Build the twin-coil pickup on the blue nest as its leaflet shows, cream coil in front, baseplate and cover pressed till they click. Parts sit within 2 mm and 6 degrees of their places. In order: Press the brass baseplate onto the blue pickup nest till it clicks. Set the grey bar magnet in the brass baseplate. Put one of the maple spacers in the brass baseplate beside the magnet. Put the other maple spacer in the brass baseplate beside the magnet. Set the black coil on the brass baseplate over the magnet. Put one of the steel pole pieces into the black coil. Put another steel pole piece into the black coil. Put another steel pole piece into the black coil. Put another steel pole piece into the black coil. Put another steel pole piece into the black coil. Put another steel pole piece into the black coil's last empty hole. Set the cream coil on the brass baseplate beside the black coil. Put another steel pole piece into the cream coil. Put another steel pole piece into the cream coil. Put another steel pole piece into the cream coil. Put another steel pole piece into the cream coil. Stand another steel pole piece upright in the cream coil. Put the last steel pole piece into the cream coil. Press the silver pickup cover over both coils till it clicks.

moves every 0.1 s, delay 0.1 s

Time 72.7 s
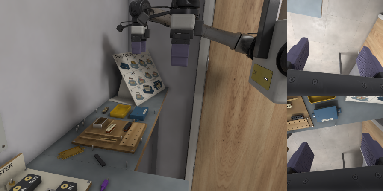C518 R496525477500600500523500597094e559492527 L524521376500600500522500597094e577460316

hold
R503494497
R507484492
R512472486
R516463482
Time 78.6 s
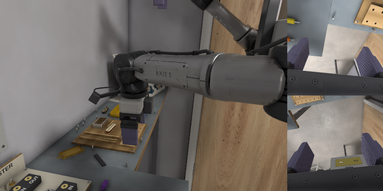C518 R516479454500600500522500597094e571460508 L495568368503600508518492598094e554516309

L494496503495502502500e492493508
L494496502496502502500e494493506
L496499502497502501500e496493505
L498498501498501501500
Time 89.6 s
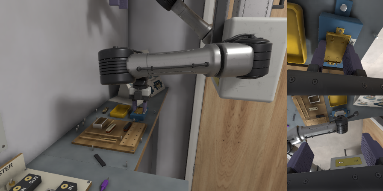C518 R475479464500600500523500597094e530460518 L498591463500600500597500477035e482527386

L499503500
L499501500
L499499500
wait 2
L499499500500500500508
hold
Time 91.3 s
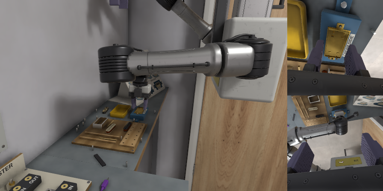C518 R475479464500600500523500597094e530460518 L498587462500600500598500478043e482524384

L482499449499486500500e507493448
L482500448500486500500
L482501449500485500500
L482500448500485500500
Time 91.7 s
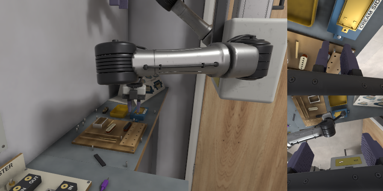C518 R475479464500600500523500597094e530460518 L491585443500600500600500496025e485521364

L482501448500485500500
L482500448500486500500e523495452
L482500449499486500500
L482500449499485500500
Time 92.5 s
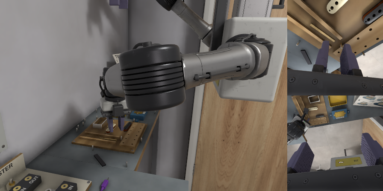C518 R475479464500600500523500597094e530460518 L477585400500600500593500537025e505520326

L483504451500486500500e525498476
L484510454499487500500e521498481
L488517468499491501500
L494522483500495501500
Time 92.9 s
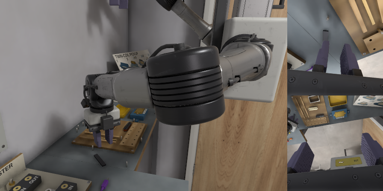C518 R475479464500600500523500597094e530460518 L470587380500600500584500555025e516520316

L498517495500498500500
hold
hold
hold
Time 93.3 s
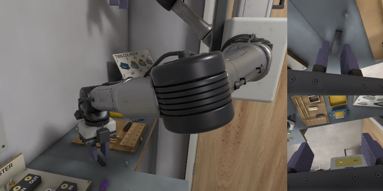C518 R475479464500600500523500597094e530460518 L468593376500600500581500559025e517522315

L501504501
L501509501
L501510501
L500507500
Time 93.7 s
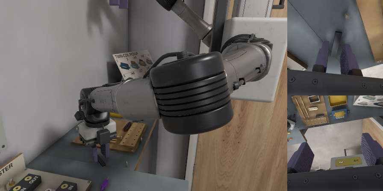C518 R475479464500600500523500597094e530460518 L468595376500600500581500559025e517522315

L500504500
hold
hold
L500500500500500500485
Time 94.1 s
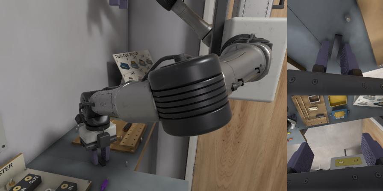C518 R475479464500600500523500597094e530460518 L468597376500600500581500559025e516523315

hold
hold
L500501500
hold
hold
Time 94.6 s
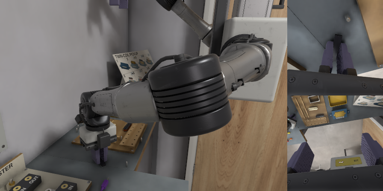C518 R475479464500600500523500597094e530460518 L468597376500600500581500559011e516523315

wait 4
L501487501
L502474505500501500500
L505465517500504500500
L510467530500509500500
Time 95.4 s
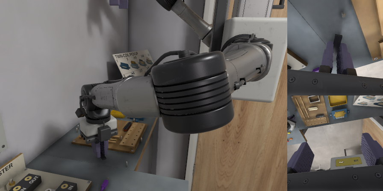C518 R475479464500600500523500597094e530460518 L469590377500600500581500558011e517522315

L515477544500512500500e480491517
L517491551500514500500e473495525
L519499554500515500500e470497530
L519500554500516500500
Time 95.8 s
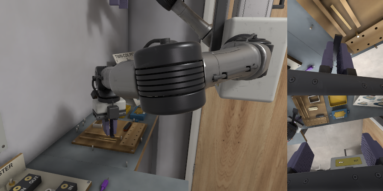C518 R475479464500600500523500597094e530460518 L475582395500600500590500543011e510518321

L519500554500516500500
L519501554500515499500
L519500554501515499500
L518500554501515500500e474500547
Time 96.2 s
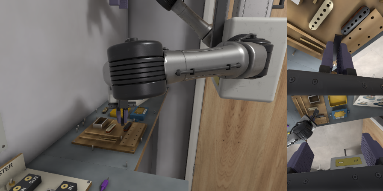C518 R475479464500600500523500597094e530460518 L483582417500600499598500522011e497519337

L518500553500515500500
L518500553500515500500
L519500554500516500500
L519500554500516500500
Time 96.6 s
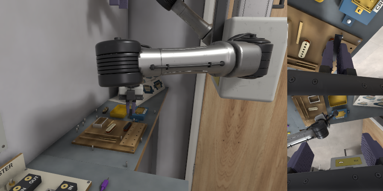C518 R475479464500600500523500597094e530460518 L490582440500600499600500500011e487520357

L519500553500515500500e489500556
L518502550501514500500e493500553
L512511535501510500500
L506519518500505500500
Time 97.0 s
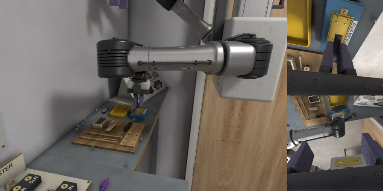C518 R475479464500600500523500597094e530460518 L497583461500600500598500479011e482520380

L502516504
L500507500
L499501499501500500500
hold
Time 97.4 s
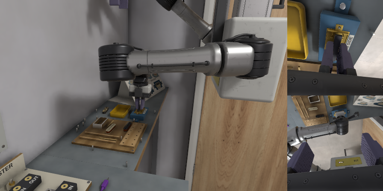C518 R475479464500600500523500597094e530460518 L498588463500600499597500477011e482524386

L500500499500500500500
L500501499498500501500
L499502499496500501500
L499503500496500501500
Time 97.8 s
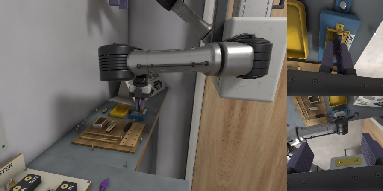C518 R475479464500600500523500597094e530460518 L498588463499600498597500477011e482524386

L499503500
L500502501
hold
L501500501503500499500
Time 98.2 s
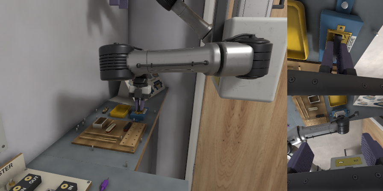C518 R475479464500600500523500597094e530460518 L498590463499600495597500477011e482524387

L500501501505500499500
L500502499
L500502499
hold
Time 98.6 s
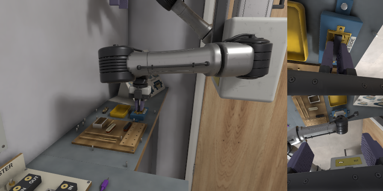C518 R475479464500600500523500597094e530460518 L498590463499600500597501477011e482525385

hold
L500501500500500499505
hold
L500501500500500500500
hold
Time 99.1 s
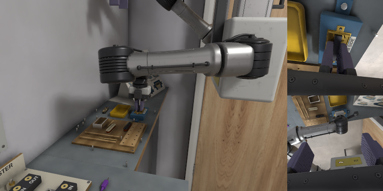C518 R475479464500600500523500597094e530460518 L498590463500600500597500477012e482525385

hold
hold
L501500500
L502500500
L502500499
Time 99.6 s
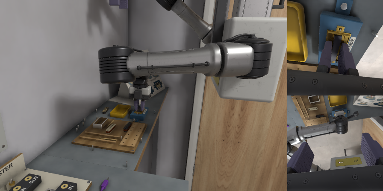C518 R475479464500600500523500597094e530460518 L498590463500600500597500477016e482525385

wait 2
L500500500
hold
L499500501
hold
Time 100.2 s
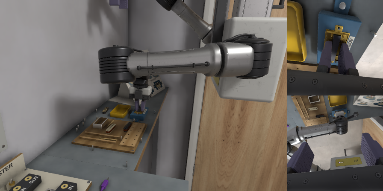C518 R475479464500600500523500597094e530460518 L498590463500600500597500477016e482526385

hold
hold
L501500499
L502500499
hold
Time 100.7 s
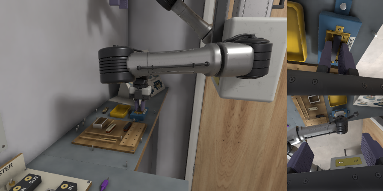C518 R475479464500600500523500597094e530460518 L498590463500600500597500477016e482526385

hold
hold
hold
L499500500
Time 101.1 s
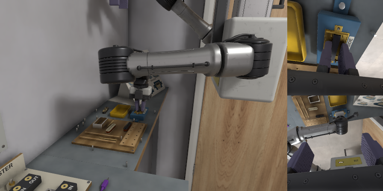C518 R475479464500600500523500597094e530460518 L498590463500600500597500477016e482526385

L498500501
hold
hold
hold
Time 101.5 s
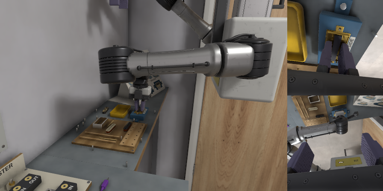C518 R475479464500600500523500597094e530460518 L498590463500600500597500477016e482526385

L496492496
L489486490500500500493
L476488479
L466496469500501500500
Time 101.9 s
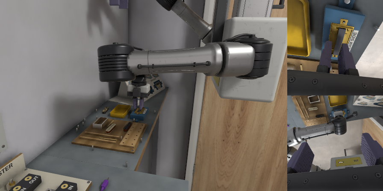C518 R475479464500600500523500597094e530460518 L495587461500600500597500477016e482524383

L461499464
L460500463e506493464
L460500464
L461501466
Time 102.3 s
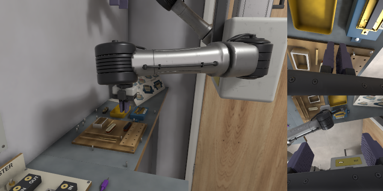C518 R475479464500600500523500597094e530460518 L479586446500600500597500476009e484522368

L470506473500501500500
L481511483
L492509493
L497504498
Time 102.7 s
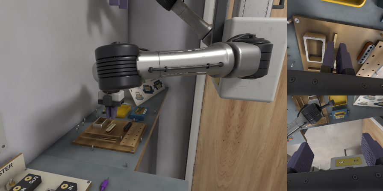C518 R475479464500600500523500597094e530460518 L468589436500600500597500475009e486522359

hold
L500500500
hold
hold
hold
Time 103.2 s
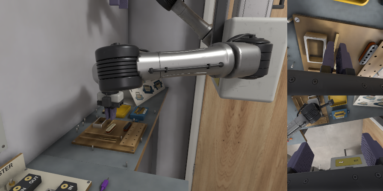C518 R475479464500600500523500597094e530460518 L468589436500600500597500475009e486523359

L501499501
hold
hold
hold
L500509500
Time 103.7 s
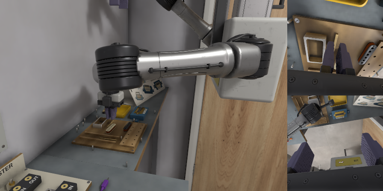C518 R475479464500600500523500597094e530460518 L468589436500600500597500475009e486522359

L500516500
L501515500
L500508500500500500491
L499504499
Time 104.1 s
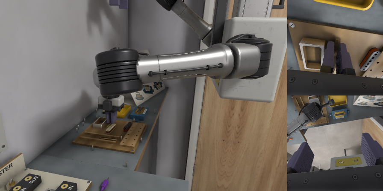C518 R475479464500600500523500597094e530460518 L469594436500600500597500475009e486525359

hold
L500501500
hold
hold
hold
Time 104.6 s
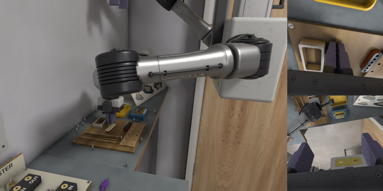C518 R475479464500600500523500597094e530460518 L468595436500600500597500475003e486526360

hold
hold
L500501499
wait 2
L502487501500500500506
L505475505
L516473519500499500500e495483513
L528482533e492488527
